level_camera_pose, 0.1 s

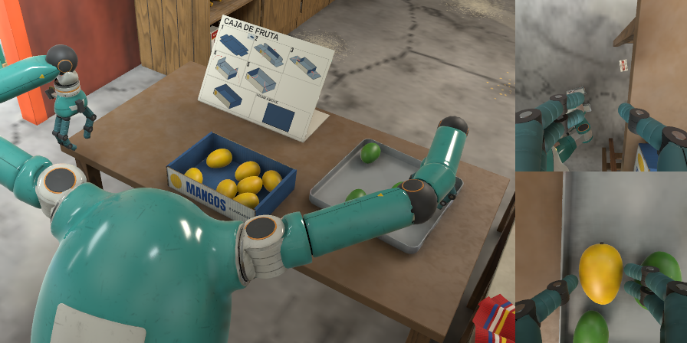R 510 989 1080, -2 100 1, -89 -2 45, 54, tips 0 -36 145, 12 35 147, -12 35 147. L -438 885 1159, 0 100 -1, 56 1 83, 39, tips 0 29 145, 12 -27 146, -12 -27 146. Base. Camera 1839, 3 64 76, 100 -5 0
R628747520498600501411498545054t500500500i500500500m500500500 L391721540500600499556501583039t500500500i500500500m500500500 B500500500

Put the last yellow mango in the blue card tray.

R627751520499600501412498548044t500505500i500495500m500495500 L391721540500600499556500583039m500501500
